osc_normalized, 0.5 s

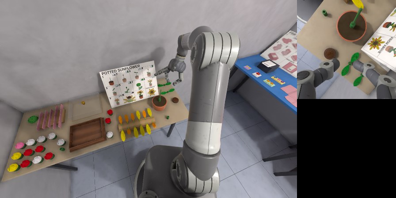R 629 54 205, -18 14 -97, 48 88 4, 29, tips 0 -27 176, 30 125 157, 0 25 178, -30 125 157. Base. Camera 13 164 812, 58 6 -81, 10 -99 0

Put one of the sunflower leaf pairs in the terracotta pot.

[0.262, -0.084, -0.406, -0.059, -0.116, -0.539, 0.62, 0.000, 0.000, 0.000, 0.000, 0.000, 0.000, 0.000, 0.000, 0.000, 0.000, 0.000, 0.000, 0.000, 0.000, 0.000]
